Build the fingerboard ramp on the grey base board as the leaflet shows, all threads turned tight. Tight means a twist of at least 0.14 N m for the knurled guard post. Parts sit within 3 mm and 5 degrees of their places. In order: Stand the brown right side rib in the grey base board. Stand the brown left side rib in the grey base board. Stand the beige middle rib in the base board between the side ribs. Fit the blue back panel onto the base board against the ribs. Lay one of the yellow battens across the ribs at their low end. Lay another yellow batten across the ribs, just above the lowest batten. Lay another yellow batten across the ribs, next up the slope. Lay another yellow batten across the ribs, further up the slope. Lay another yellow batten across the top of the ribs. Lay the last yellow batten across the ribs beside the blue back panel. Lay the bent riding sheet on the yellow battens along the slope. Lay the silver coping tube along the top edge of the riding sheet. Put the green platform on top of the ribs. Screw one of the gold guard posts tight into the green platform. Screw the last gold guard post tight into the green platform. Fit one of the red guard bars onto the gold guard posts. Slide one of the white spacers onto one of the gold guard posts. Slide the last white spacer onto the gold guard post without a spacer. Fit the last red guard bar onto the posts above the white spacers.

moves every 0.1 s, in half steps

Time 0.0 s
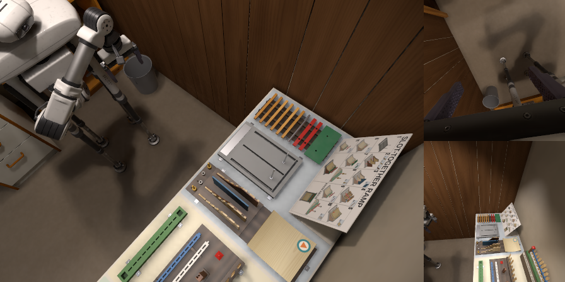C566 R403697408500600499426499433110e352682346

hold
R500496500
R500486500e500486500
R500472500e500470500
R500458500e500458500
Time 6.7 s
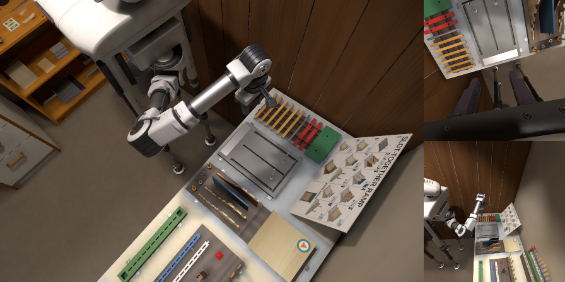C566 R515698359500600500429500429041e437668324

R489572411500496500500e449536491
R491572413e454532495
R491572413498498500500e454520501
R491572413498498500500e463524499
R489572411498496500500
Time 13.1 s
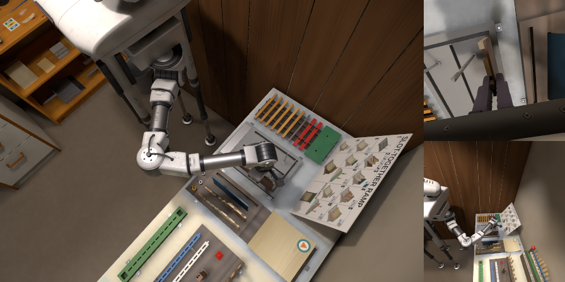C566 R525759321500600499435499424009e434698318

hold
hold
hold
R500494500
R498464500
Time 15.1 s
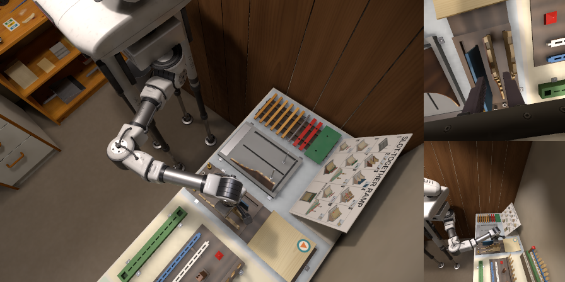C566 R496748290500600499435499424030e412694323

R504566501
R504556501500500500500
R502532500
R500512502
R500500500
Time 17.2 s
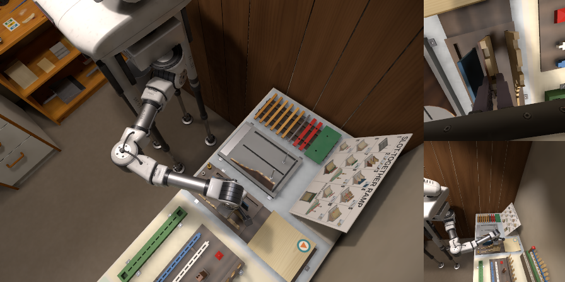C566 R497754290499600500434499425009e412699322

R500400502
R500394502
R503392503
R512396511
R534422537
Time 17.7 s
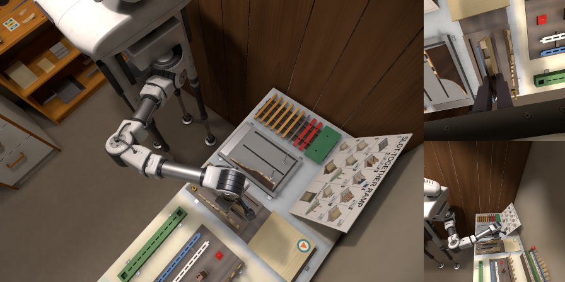C566 R499727292499600500434500425009e414685323

R557454562501500502500
R572478576
R575486579501500502500
R574490582
R574490582502500500500
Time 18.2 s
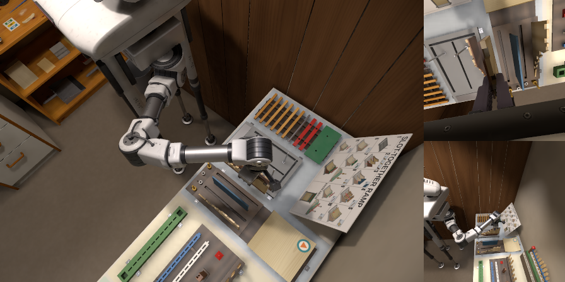C566 R517722312497600501434499425009e428679321

R574490582
R575490581502500500500
R575490581504500501500
R575490581
R575490581501500502500
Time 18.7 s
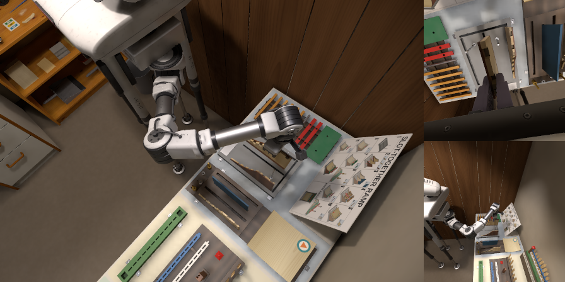C566 R537719334496600502434499425009e447676321

R575492581
R573496578502500500500
R566502572502500500500
R547518553
R525536531
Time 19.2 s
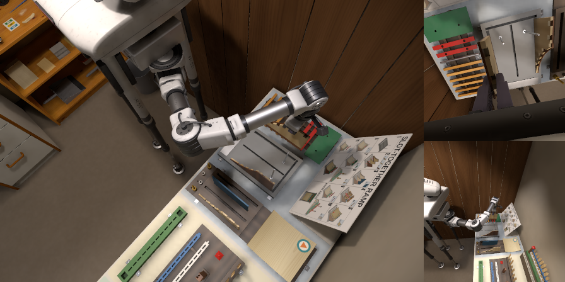C566 R553721352495600503434499425009e468674326

R510550511
R503554503
R500554500
R500552500
R500552500
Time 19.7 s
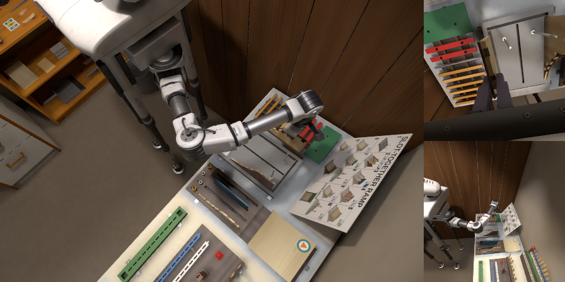C566 R553735353495600503434499425009e469681324

R500554500
R500554500
R500554500
R500552500
R500548500
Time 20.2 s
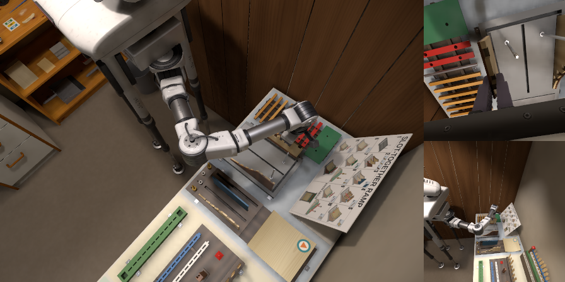C566 R554750353495600503434499425009e470688323

R500528500
hold
hold
hold
R500500500
R498504500
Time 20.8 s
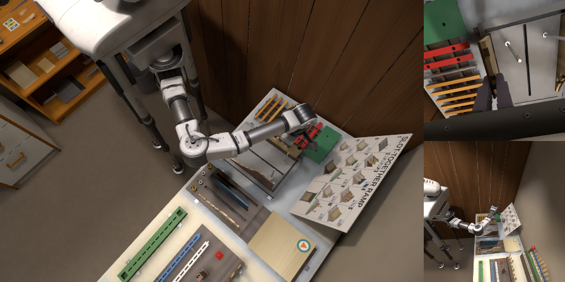C566 R553752353495600503434499425009e470690323

R498508500
R498512500
R498516500
R500514498
R505510495
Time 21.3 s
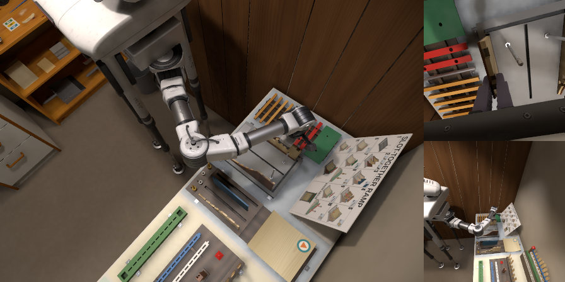C566 R553755352495600503434499425009e469691322

R505510497
R500512500499500498500
R497514503495500495500
R495514505493500494500
R495510505495498495500
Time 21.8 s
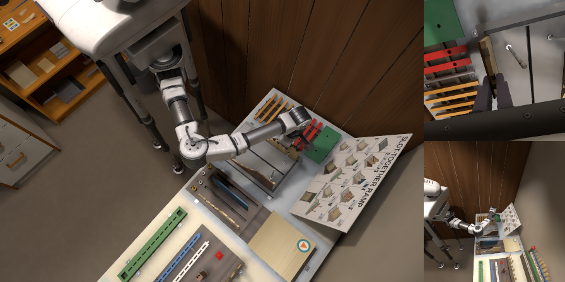C566 R553759353499600500434499425009e469692322

hold
hold
hold
R500502500500500500513
hold
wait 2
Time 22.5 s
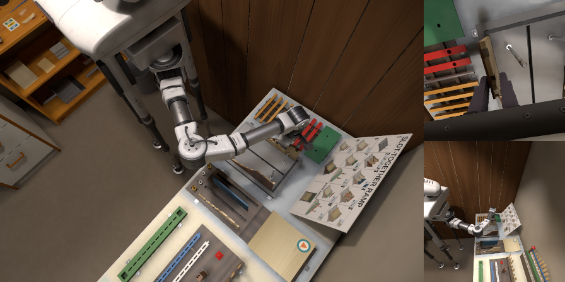C566 R553759353500600500434499424022e468692322

hold
hold
R500482500
R500450500
R485436484500500500508
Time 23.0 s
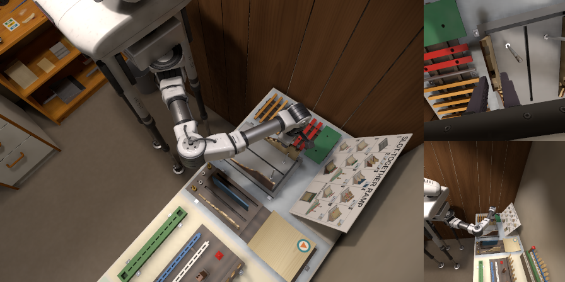C566 R553753353500600500435500424022e468690322

R461450457
R442472436
R432486425
R431492423
R429494422
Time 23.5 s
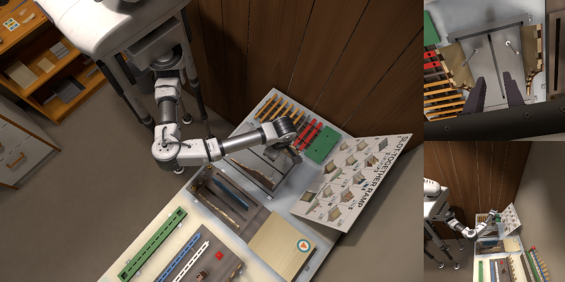C566 R537747335500600500435500424030e449687319

R429496422
R431496423
R431494423
R431494423
R431494423
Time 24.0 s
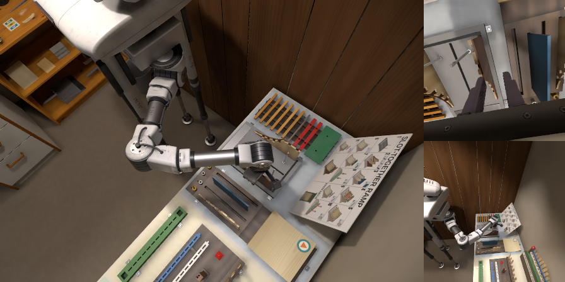C566 R518745314500600500435500424030e429687319

R431496423
R429496422
R429496422
R431494423
R431494423
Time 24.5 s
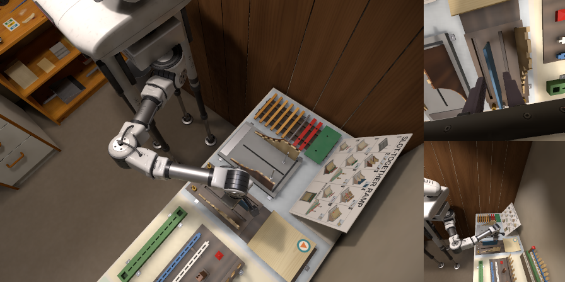C566 R500744293499600500435500424030e415688322

R436500428
R445512439
R463514458
R482508481
hold
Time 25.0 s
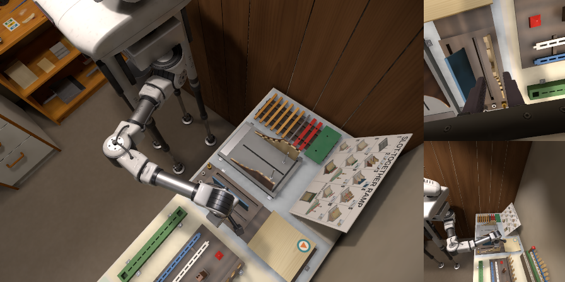C566 R489746282499600500435500424030e409690324

hold
hold
R502528499
R504558499
R504568501
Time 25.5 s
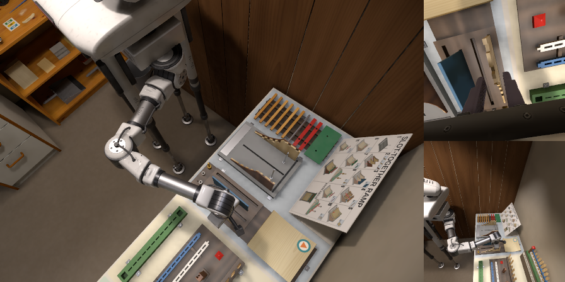C566 R490754282499600500435500424030e409693324

R502556500498500500500
R500532500
hold
R500500500
R500500500500500500470
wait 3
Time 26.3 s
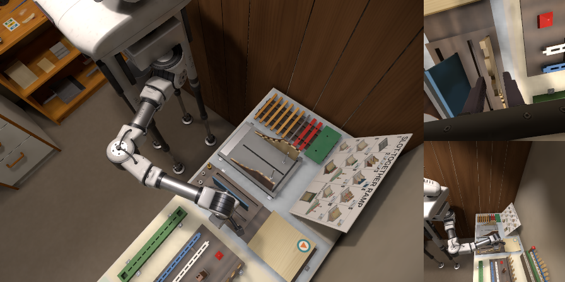C566 R490759282499600499435499424030e409697324

hold
hold
hold
hold
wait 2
R500464500
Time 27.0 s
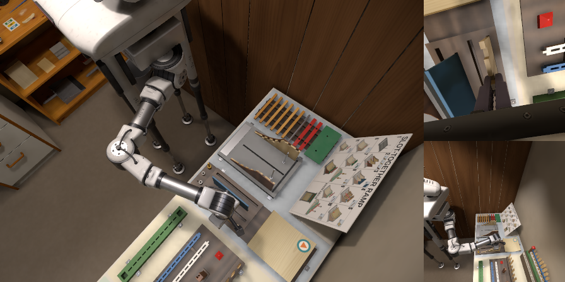C566 R490759282499600499435499424005e409697324

R500428500
R501402502
R506396508
R518398519
R529404532502500500500
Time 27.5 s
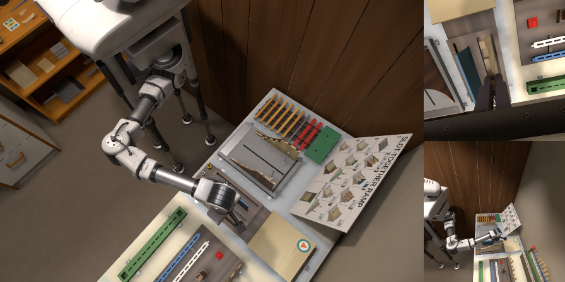C566 R492736284499600499434499424005e411685325

R544418548501500502500
R557436560501500502500
R567456570
R570472575502500500500
R571478578502500500500
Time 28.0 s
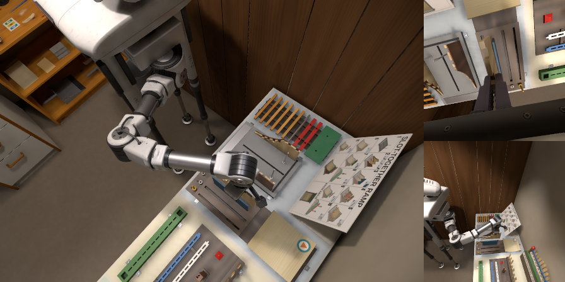C566 R507720300498600500434499424005e421675324

R573482578501500502500
R573482578501500502500
R573484580e564478500
R571488580504500501500e565478502
R569494577
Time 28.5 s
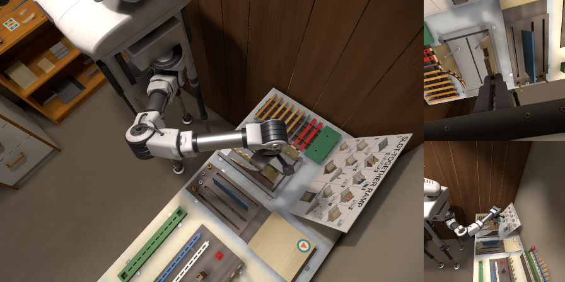C566 R526716321496600502434499425005e438670323

R564512567502500500500
R554528557
R537538540
R524544527
R516548517502500500500
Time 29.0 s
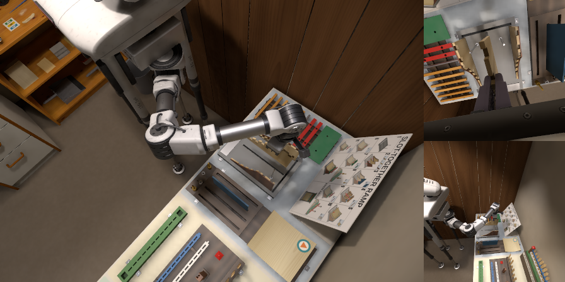C566 R538723335496600502434499425005e450672323

R510550511
R507550506
R503552503
R501552502
R500552500
